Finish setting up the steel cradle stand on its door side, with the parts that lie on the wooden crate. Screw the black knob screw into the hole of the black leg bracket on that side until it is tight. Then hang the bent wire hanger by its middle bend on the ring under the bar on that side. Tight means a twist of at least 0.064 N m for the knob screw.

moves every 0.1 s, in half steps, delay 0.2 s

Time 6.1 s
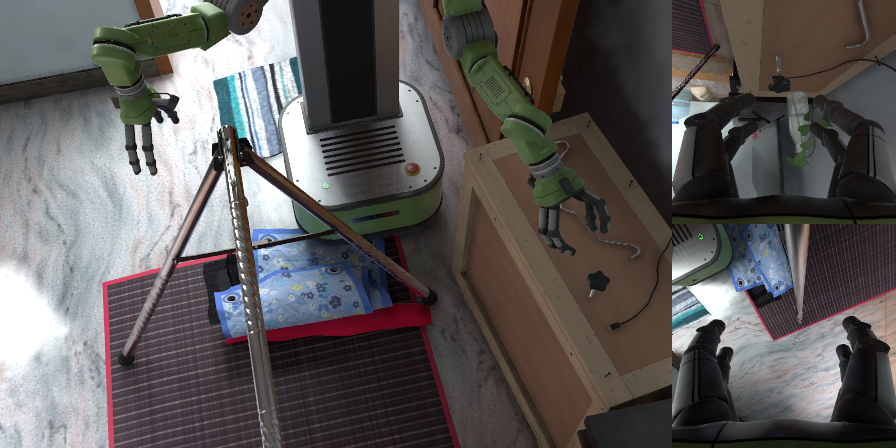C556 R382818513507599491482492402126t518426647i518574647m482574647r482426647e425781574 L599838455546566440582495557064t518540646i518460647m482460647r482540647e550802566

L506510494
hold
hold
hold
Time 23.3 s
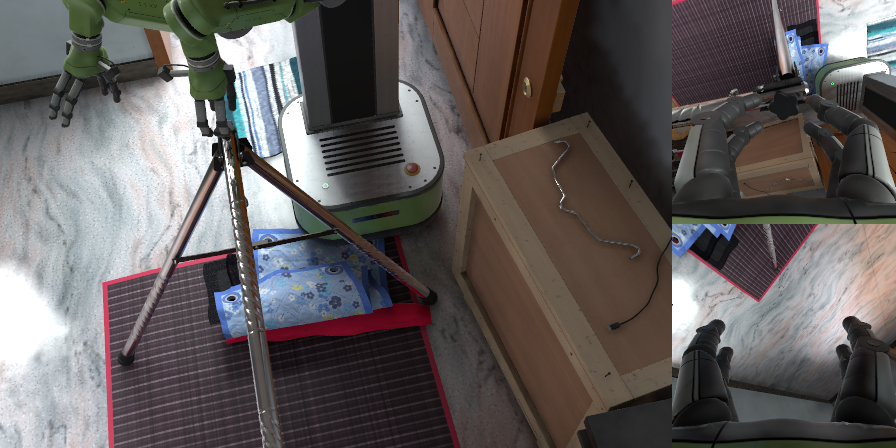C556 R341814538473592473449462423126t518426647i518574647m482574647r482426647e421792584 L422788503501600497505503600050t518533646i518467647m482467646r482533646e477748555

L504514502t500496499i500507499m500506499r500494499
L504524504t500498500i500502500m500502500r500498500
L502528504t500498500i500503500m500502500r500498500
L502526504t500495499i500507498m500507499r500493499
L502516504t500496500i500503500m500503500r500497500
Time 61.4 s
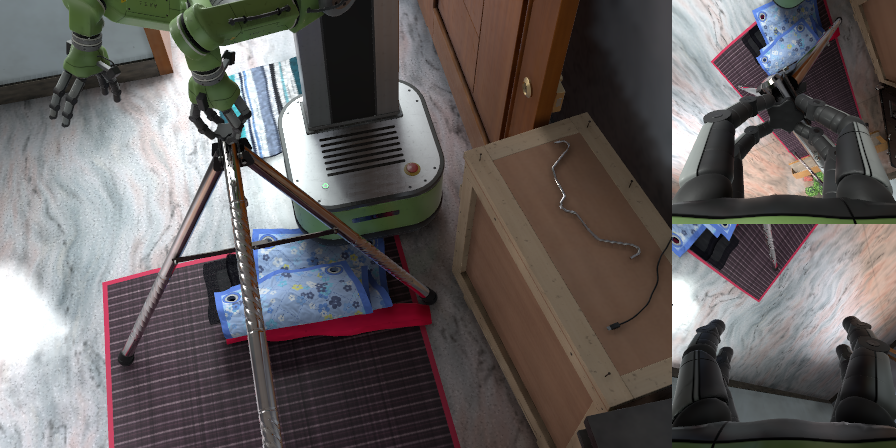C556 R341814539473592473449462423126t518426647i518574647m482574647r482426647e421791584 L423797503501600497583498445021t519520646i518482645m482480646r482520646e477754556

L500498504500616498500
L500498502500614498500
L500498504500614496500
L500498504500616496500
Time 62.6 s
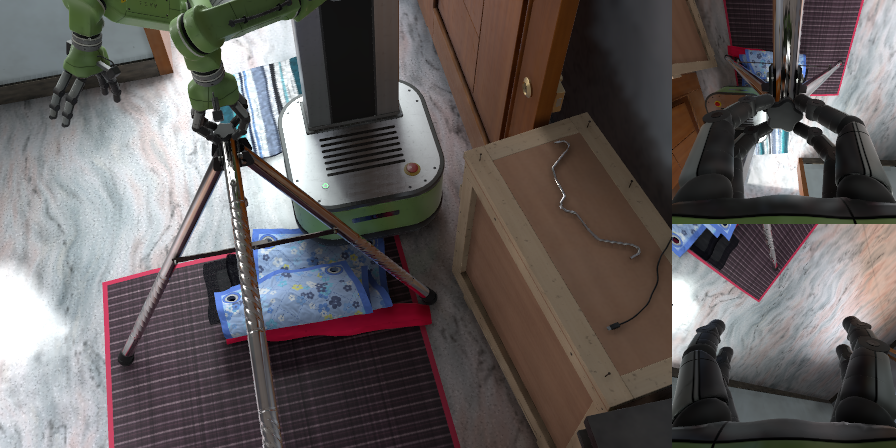C556 R341814539473592473449462423126t518426647i518574647m482574647r482426647e421791584 L423797503501600497401500490021t519518646i518481645m482480646r482519645e479745557

L500498504500614498500
L502498504500614498500
L502498504500600498500
L500498504500582498500
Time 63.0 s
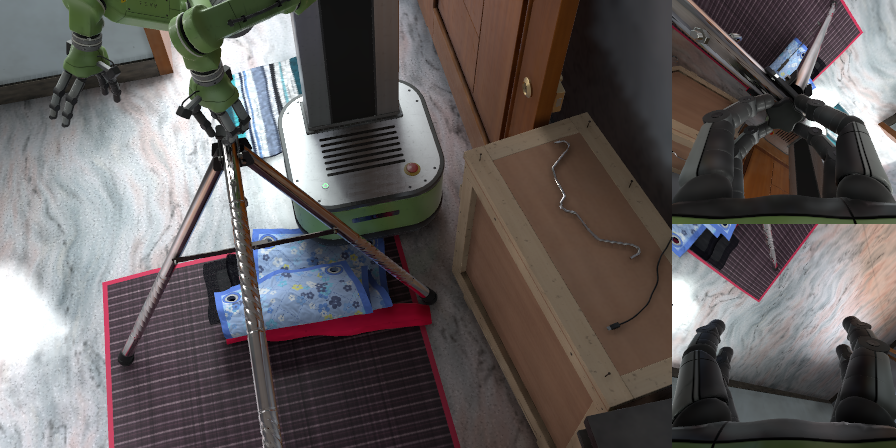C556 R341814539473592473449462422126t518426647i518574647m482574647r482426647e421791584 L423797503501600497434503575021t519519646i518481645m482480646r482519645e479739557

L500498504500572498500
L502498504500554498500
L502498504500526500500
hold
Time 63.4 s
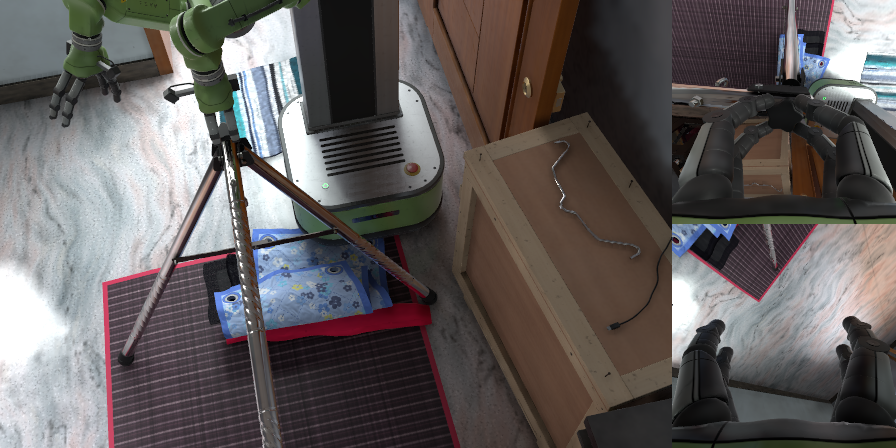C556 R341814539473592473449462422126t518426647i518574647m482574647r482426647e421791584 L423797503500600496488504599021t519519646i518481645m482480646r482519645e479736557

hold
L500498504500500500500t500496498i501506498m501509497r501494498
Lt500499499i500502499m500503499r500498499
Lt500501500i500499500m500499500r500501500
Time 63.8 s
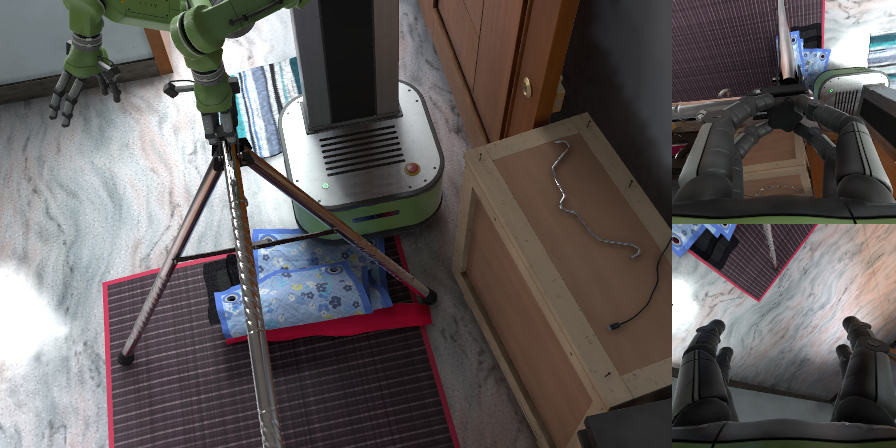C556 R341814539473592473449462422126t518426647i518574647m482574647r482426647e421791584 L423797503500600496495504600021t519519646i518481645m482480646r482519645e479737557

Lt500501500i500499500m500499500r500501500
Lt500502500i500498500m500498500r500502500
L502498504t500503500i500498500m500498500r500502500
Lt500506500i500494500m500495500r500506500
Lt500506501i500493501m500494500r500507501
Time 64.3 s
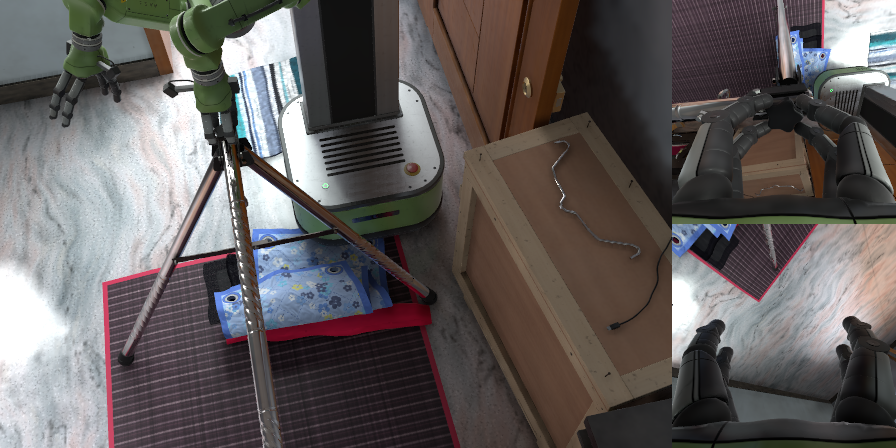C556 R341814539473592473449462423126t518426647i518574647m482574647r482426647e421791584 L422797503500600496495504600025t519520645i518479645m482477646r482521646e479736557

Li500495501
Lt500503501i500497501m500498500
L502498502500492500500
L502498502500452502500
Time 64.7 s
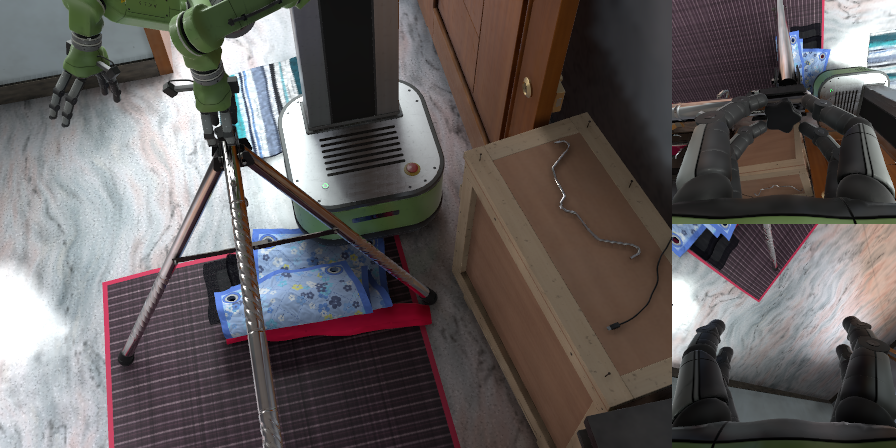C556 R341814539473592473449462423126t518426647i518574647m482574647r482426647e421791584 L422797503500600497495503600038t519527646i518473646m482471646r482527646e479737558

L502498502500410502500
L504500502500390504500
L504498502500386504500
L504500504500384504500
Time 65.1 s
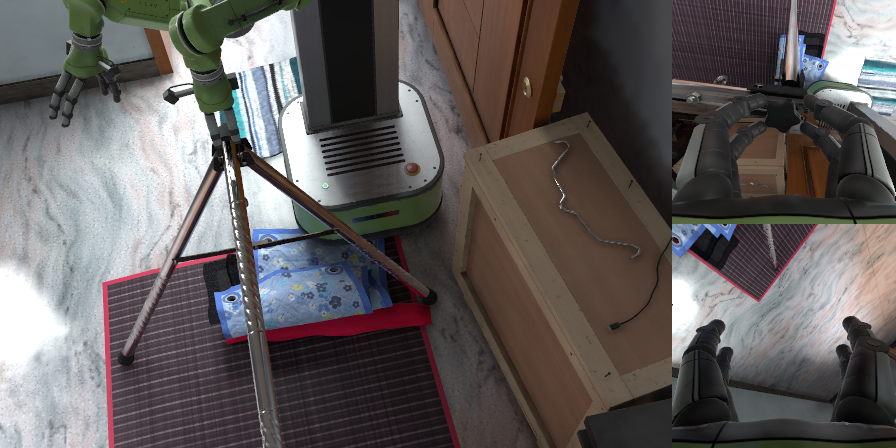C556 R341814539473592473449462422126t518426647i518574647m482574647r482426647e421791584 L422797503501600497462503593040t519528647i518472646m482471646r482528647e479739557

L502498504498384504500
L502500504500386504500
L502498504500386504500
L502498502500384502500
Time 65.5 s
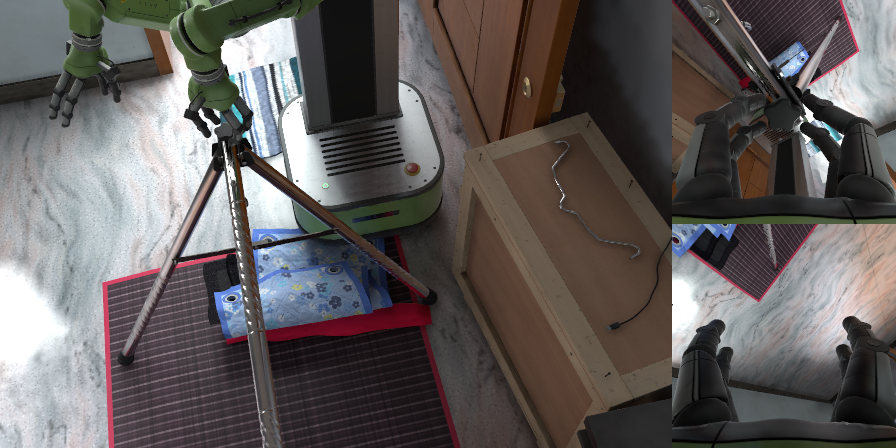C556 R341814539473592473449462422126t518426647i518574647m482574647r482426647e421791584 L422797503500600497403501522040t519528647i518472646m482471646r482528647e479746557

L502498504500384502500
L502498502498386504500
L502498504498386504500
L502498504500386504500
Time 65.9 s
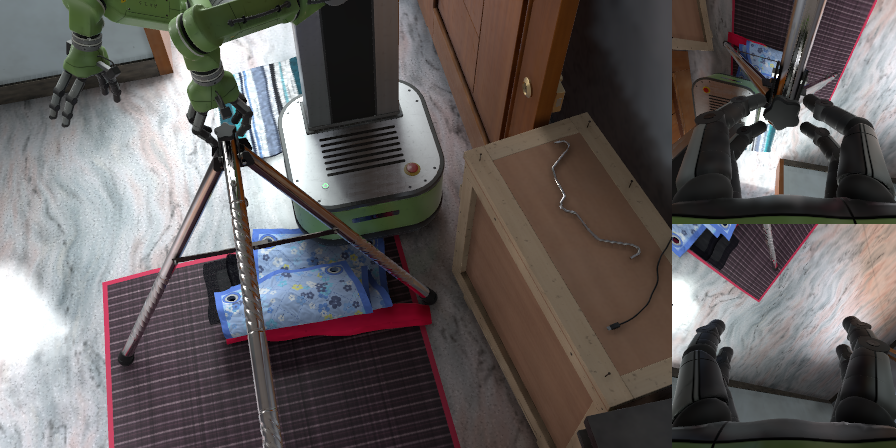C556 R341814539473592473449462423126t518426647i518574647m482574647r482426647e421791584 L422797503501600497413499450040t519528647i518472646m482471646r482528647e478749556

L502498502500386504500
L504498502500384504500
L504498502500384504500
L502498502500386504500
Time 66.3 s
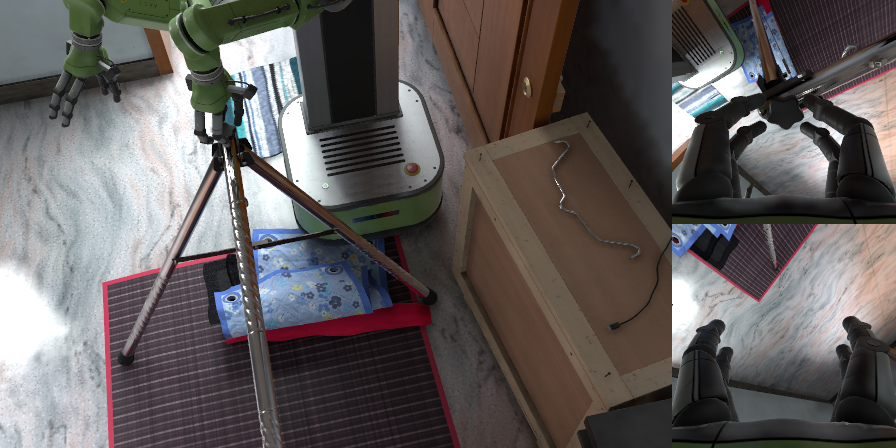C556 R341814539473592473449462423126t518426647i518574647m482574647r482426647e421791584 L422797503500600497480497402040t519528647i518472646m482471646r482528647e478752556

L502498504500386504500
L502498504500384504500
L502498502500384504500
L504498502500384502500
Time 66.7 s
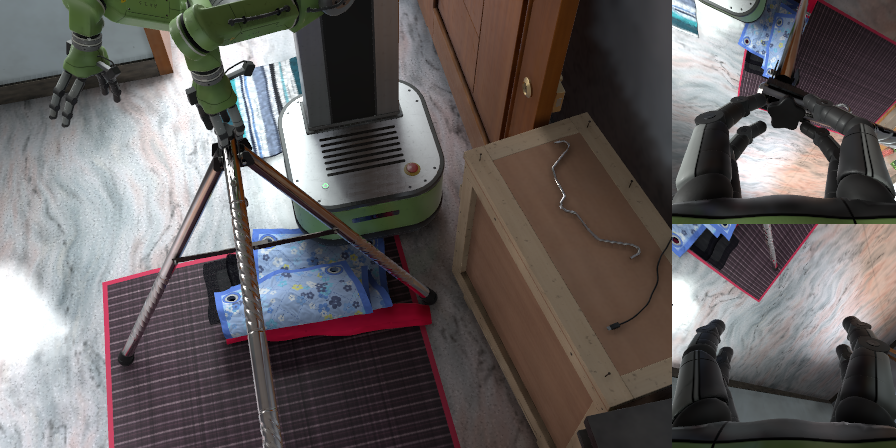C556 R341814539473592473449462423126t518426647i518574647m482574647r482426647e421791584 L422797503500600497568498427040t519528647i518472646m482471646r482528647e477754556

L504500504500386502500
L502496504498386504500
L502498504498386504500
L504498502500386504500
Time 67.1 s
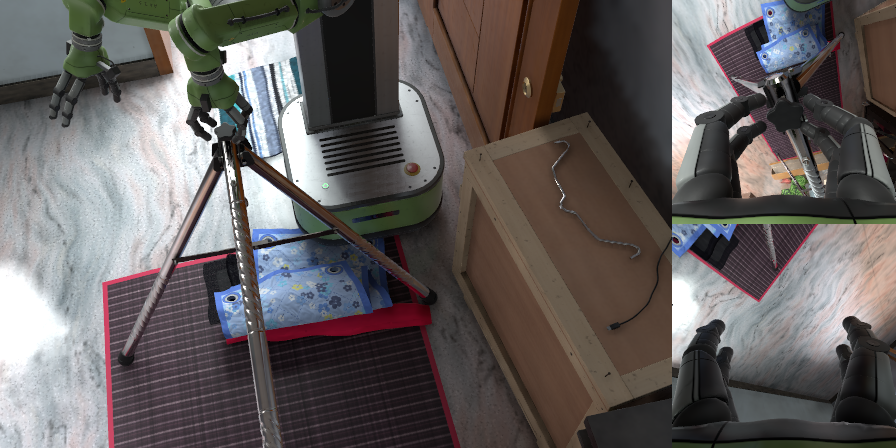C556 R341814539473592473449462423126t518426647i518574647m482574647r482426647e421791584 L422797503501600497600499493040t519528647i518472646m482471646r482528647e477754555

L504498502500384504500t500497500i500502500m500502500r500497500
L502498502500384504500t500492500i500508500m500508500r500492500
L502498502498400504500t500489500i500511500m500512500r500489500
L504498502498480502500t500498500i500502500m500503500r500497500
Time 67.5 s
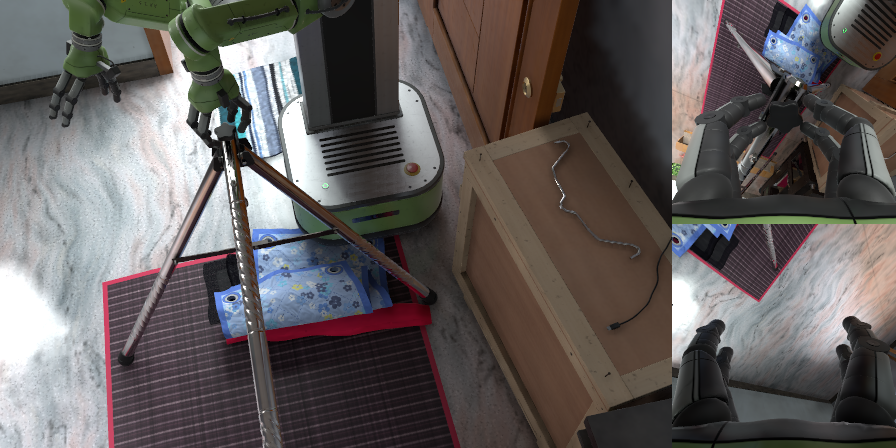C556 R341814539473592473449462423126t518426647i518574647m482574647r482426647e421791584 L422797503501600497571501570039t519528647i518472646m482471646r482528647e477755555

L502498504500566498500t500498498i500504498m500505498r500494498
L502500504500608496500t500496497i500508497m500509496r500490496
L502498504500616498500t500494498i500509497m500510497r500489496
L502498504500614498500i500508497m500510497r500489496
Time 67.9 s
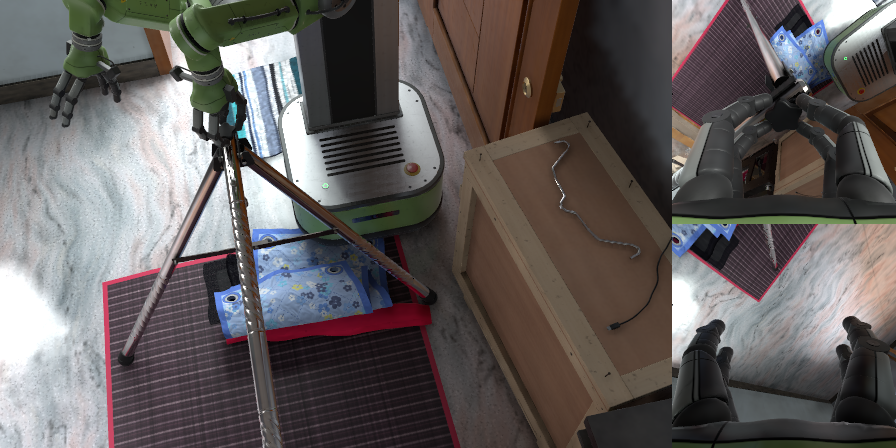C556 R341814539473592473449462422126t518426647i518574647m482574647r482426647e421791584 L422797503501600497566502575024t519520645i518480645m482478646r482522646e477755555

L502498504500614496500m500509497r500488496
L502496504500616496500i500506498
L502496504500616496500
L500498502500616496500
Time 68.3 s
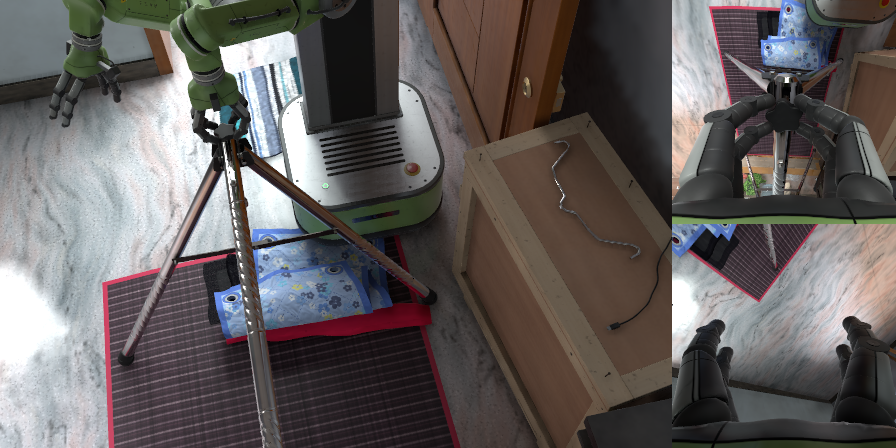C556 R341814539473592473449462423126t518426647i518574647m482574647r482426647e421791584 L422798503500600497599500512019t519518645i518483645m482480645r482522646e477755556

L500496502500616496500
L500496504500616496500m500507498
L500498504502614498500t499496498
L498496504502616498500
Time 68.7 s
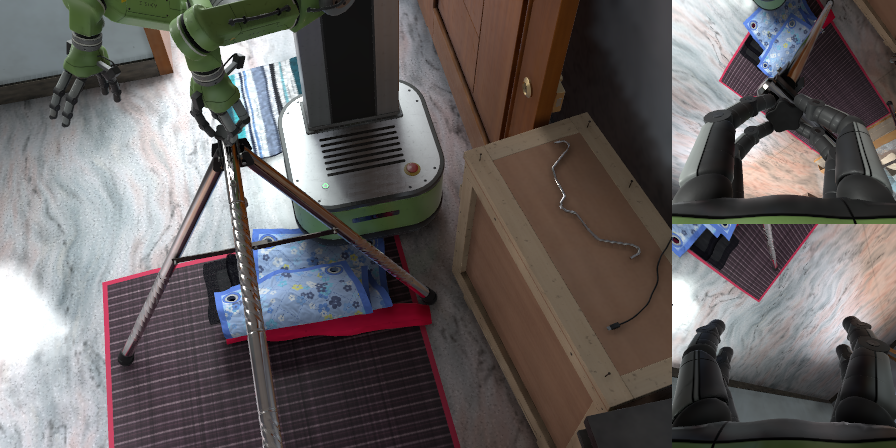C556 R341814539473592473449462423126t518426647i518574647m482574647r482426647e421791584 L423798503501600497566497425020t519518645i518483645m482481645r482522646e477753556

L498496504500616496500
L498498506500616496500
L498496506500616498500
L498496506500616498500
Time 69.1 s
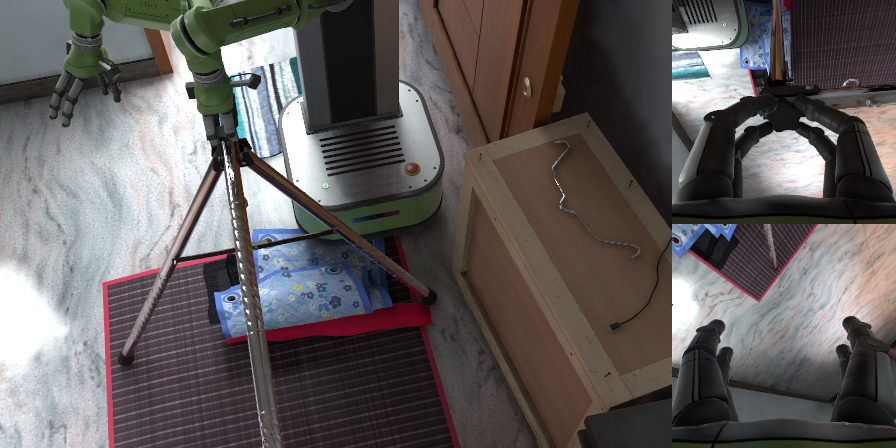C556 R341814538473592473449462422126t518426647i518574647m482574647r482426647e421791584 L423798502501600497487497401020t519518645i518482645m482480645r482522646e478750556

L497496508500614498500
L497498508500616496500
L497498508500616496500
L500496506500616496500i500507497m500509497
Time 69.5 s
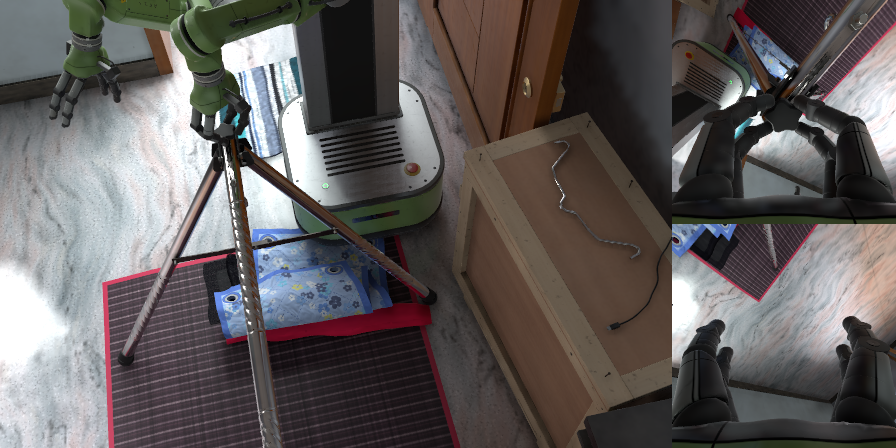C556 R341814538473592473449462422126t518426647i518574647m482574647r482426647e421791584 L423798502500600497417499444020t519518645i518482645m482480645r482521646e478747557

L500498504502616498500i500508497r500490497
L500498502500614498500
L502496502500614498500
L502498502500616496500i500507498
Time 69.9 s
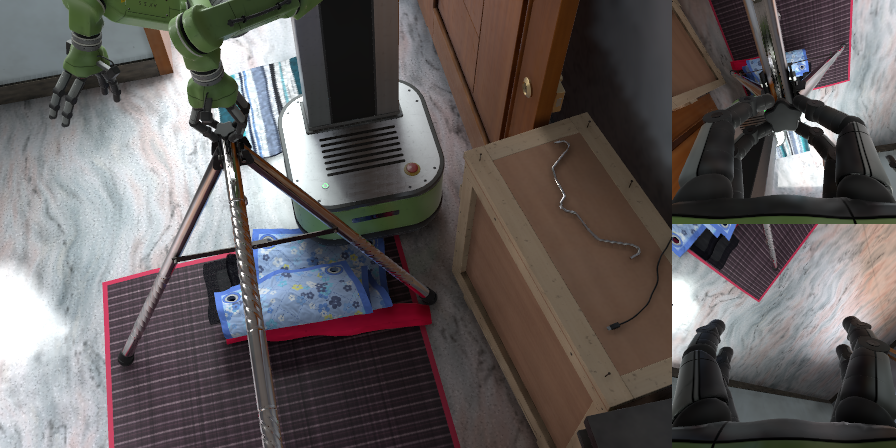C556 R341814539473592473449462423126t518426647i518574647m482574647r482426647e421791584 L422798503501600497403501526019t518517644i518482645m482479645r482520646e479743557

L502496502500612496500
L502496502500594498500
L502496502500574498500
L502496502500564498500
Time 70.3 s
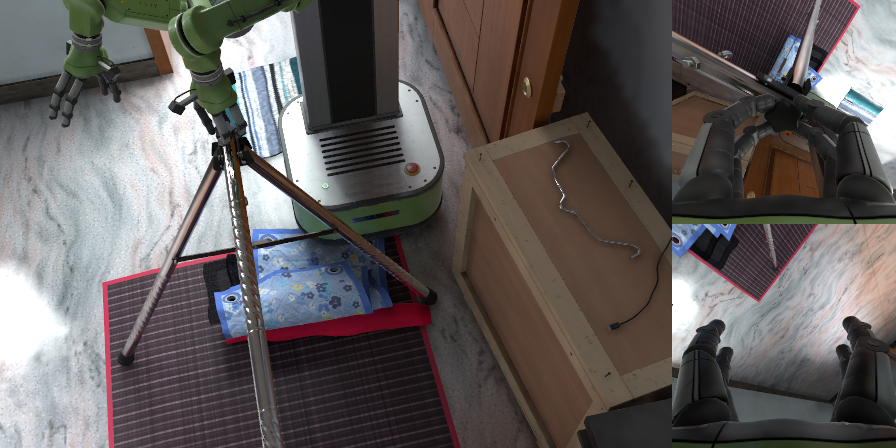C556 R341814538473592473449462422126t518426647i518574647m482574647r482426647e421791584 L422798503501600497446503584019t518517644i518482645m482479645r482521646e479738557

L502498502500552500500
L504496502500528500500
Lt500497499
Lt500498500i500505499m500506498r500491497
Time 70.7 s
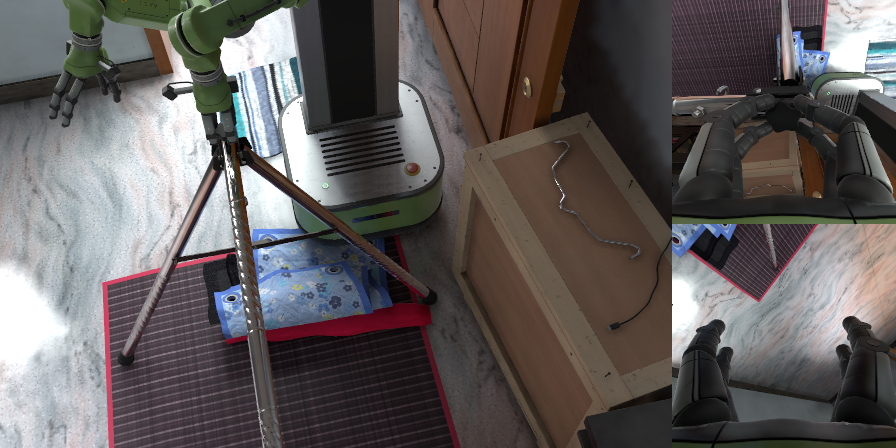C556 R341814539473592473449462422126t518426647i518574647m482574647r482426647e421791584 L422798503500600497494503600019t518518644i518482645m482480645r482521646e479736557

Lt500499500i500503499m500504499r500493498
Lt500499500i500502500m500503500r500496499
Lt500499500i500501500m500501500r500499500
L502498502t500500499i500499500m500499500r500501500
Lt500501499
Lt500502500i500498500m500498500r500501500
